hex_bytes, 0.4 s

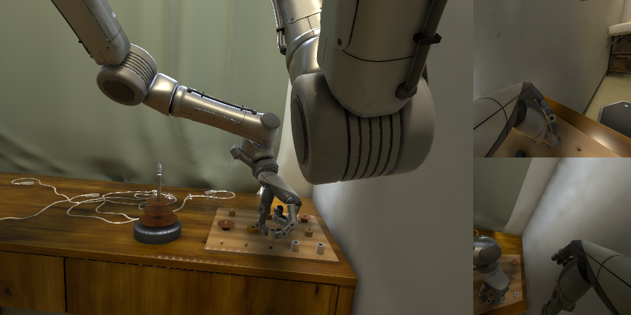R 181 -47 567, 0 100 0, 69 0 73, 104, tips 9 -10 133, 25 112 135, 7 113 135, -11 113 131. L 98 284 608, -18 93 -32, -81 4 59, 2, tips 18 -38 122, 19 -66 123, 7 -47 73, -11 -44 65. Camera 323, 1 18 98, 100 -7 0

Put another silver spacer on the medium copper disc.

80080080080080080000080080080080080080080080080080080080082E7FE783800800800FF88008008008008008008007F97DA8007EC7D4
